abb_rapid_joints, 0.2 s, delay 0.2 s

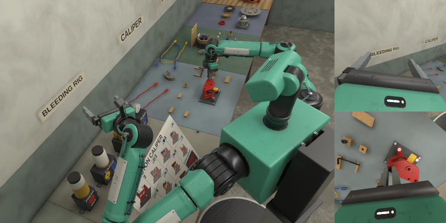R joints 89 46 -90 85 -91 89 150, 668 -303 115, 0 0 -100, -93 36 0, 11. L joints 9 75 45 141 58 -76 -150, 444 437 499, 99 9 -7, 7 -97 -22, 110. Torso joints 629. Base. Camera -224 613 1099, 59 -39 -71, -60 -80 -6
T_ROB_R: MoveAbsJ [88.8,45.7,-90.0,84.8,-90.9,88.6,150.4], vmax, fine, tool0;
T_ROB_R: g_MoveTo 10.6;
T_ROB_L: MoveAbsJ [8.7,74.7,45.1,141.3,57.7,-76.4,-149.5], vmax, fine, tool0;
T_ROB_L: g_MoveTo 110.0;
Set_torso [628.8];
Set_base [0.0,0.0,0.0];

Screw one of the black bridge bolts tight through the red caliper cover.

T_ROB_R: MoveAbsJ [88.7,45.6,-90.0,84.7,-90.9,88.7,153.9], vmax, fine, tool0;
T_ROB_R: g_MoveTo 21.6;
Set_base [0.0,0.1,0.0];
